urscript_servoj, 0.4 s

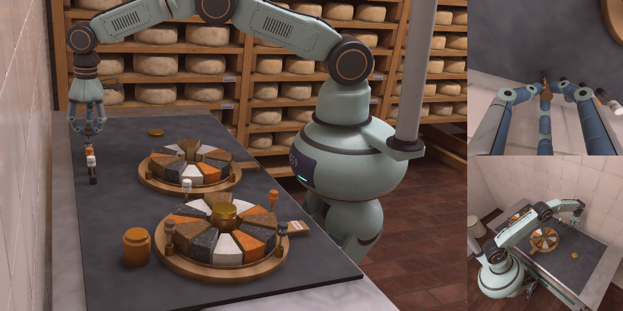R joints 17 59 50 2 65 -96, 636 -202 898, 0 0 -100, 21 98 0, 14, tips 0 -14 146, 14 8 146, -13 8 146. Torso joints 293. Base. Camera 699 1046 1359, -34 -85 -39, -94 34 8
servoj([0.3011, 1.0278, 0.8707, 0.0382, 1.1289, -1.6730])
rq_move(229)
set_thumb([0.000, -0.014, 0.146])
set_index([0.014, 0.008, 0.146])
set_middle([-0.013, 0.008, 0.146])
set_torso([0.293])
set_base([0.000, 0.000, 0.0000])

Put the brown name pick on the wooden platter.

servoj([0.2122, 0.7810, 1.2678, 0.0341, 0.9858, -1.5876])
rq_move(255)
set_thumb([0.000, -0.001, 0.140])
set_index([-0.002, -0.001, 0.137])
set_middle([0.002, -0.001, 0.137])
